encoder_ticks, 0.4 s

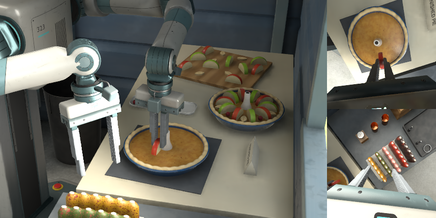R joints 117 65 -102 105 -86 95 -112, 577 -455 218, 15 -9 -99, -50 -87 0, 80. L joints 101 -5 -100 76 -76 82 -10, 588 -152 101, -1 0 -100, 100 2 -1, 15. Torso joints 634. Base. Camera 1140 -1304 958, -37 78 -51, 90 43 1
3377,2792,886,3244,1073,3134,778,80,3193,1993,907,2908,1178,2983,1930,15,634,0,0,2048

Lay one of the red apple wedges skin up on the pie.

3377,2792,886,3244,1073,3134,777,80,3188,1988,904,2905,1171,2976,1932,13,634,0,0,2048
